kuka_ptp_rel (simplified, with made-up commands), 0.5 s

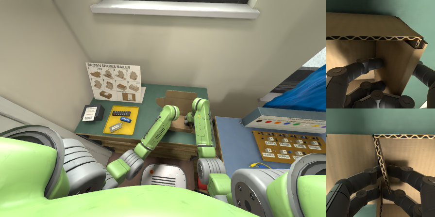R joints -5 -18 50 73 135 127 50, 465 -162 29, 5 0 -100, -1 100 0, 0, tips 18 1 144, 18 15 141, -18 7 138, -18 -7 139. L joints -33 -10 33 85 123 117 80, 479 34 40, 34 15 -93, -3 99 15, 16, tips 19 28 144, 18 -4 139, -18 0 135, -18 -22 99. Torso joints 695. Base. Head 6 57. Camera 101 6 768, 54 5 -84, 10 -99 0

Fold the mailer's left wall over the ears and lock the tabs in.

L: GRIP(0.0)
L: SET_thumb({thumb_x 0.1, thumb_y -0.9, thumb_z -1.0})
L: SET_index({index_x 0.0, index_y 0.8, index_z -0.6})
L: SET_middle({middle_x 0.0, middle_y 1.4, middle_z -0.7})
L: SET_ring({ring_x 0.0, ring_y -0.7, ring_z -0.5})
